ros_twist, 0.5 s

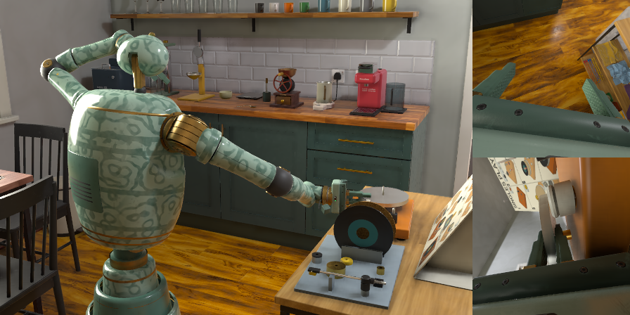R 648 -506 76, 47 -88 2, 1 -1 -100, 13. L 411 320 442, 66 -16 -73, -24 -97 -1, 110. Base. Camera -886 -1412 724, 68 68 -28, 71 -71 -1

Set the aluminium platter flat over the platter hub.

right_twist: {linear: {x: 0.005, y: 0.001, z: 0.004}, angular: {x: 0.04, y: 0.05, z: 0.00}}
right_gripper: {position: 0.025}
left_twist: {linear: {x: 0.000, y: 0.000, z: 0.000}, angular: {x: 0.00, y: 0.00, z: 0.00}}
left_gripper: {position: 0.110}
cmd_vel: {linear: {x: 0.000, y: 0.000}, angular: {z: 0.000}}
